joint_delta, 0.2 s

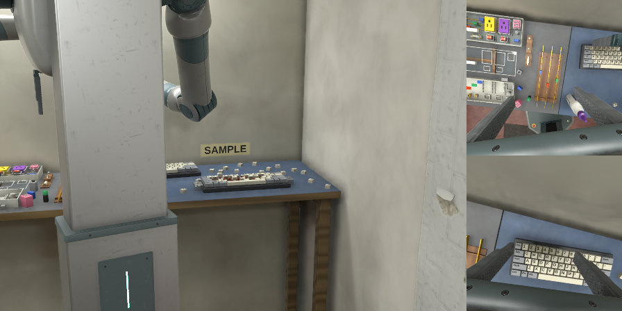R joints 33 21 -26 81 27 -99 29, 666 -286 900, 11 -4 -99, -16 -99 3, 128. L joints 77 14 -87 96 77 -91 82, 569 -18 1073, 0 0 -100, 0 -100 0, 128. Torso joints 916. Base. Camera -1197 267 1334, 87 -44 -24, -45 -89 0

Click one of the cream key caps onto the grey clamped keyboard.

R509560442471555583584500 B500500500
